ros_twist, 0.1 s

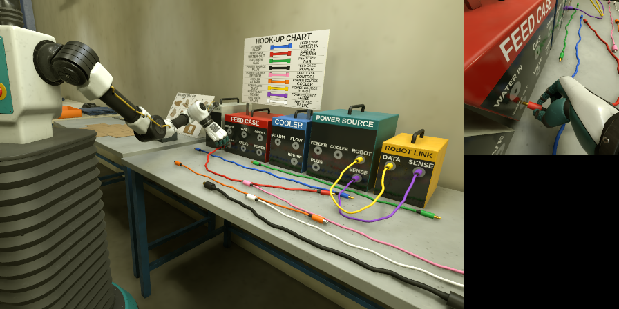R 587 -525 51, 53 -14 -84, -55 -81 -21, 3, tips 17 34 124, 17 58 126, 6 46 62, -10 44 55, -22 42 50. Base. Camera -706 -745 377, 95 13 -28, 14 -99 3

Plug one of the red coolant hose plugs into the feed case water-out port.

twist: {linear: {x: 0.013, y: -0.010, z: 0.000}, angular: {x: 0.00, y: 0.00, z: 0.00}}
gripper: {position: 0.000}
thumb: {thumb_x: 0.008, thumb_y: 0.027, thumb_z: -0.014}
index: {index_x: 0.005, index_y: -0.035, index_z: -0.017}
middle: {middle_x: 0.000, middle_y: -0.010, middle_z: 0.011}
ring: {ring_x: 0.008, ring_y: -0.001, ring_z: 0.011}
little: {little_x: 0.000, little_y: 0.000, little_z: 0.000}
cmd_vel: {linear: {x: 0.000, y: 0.000}, angular: {z: 0.00}}
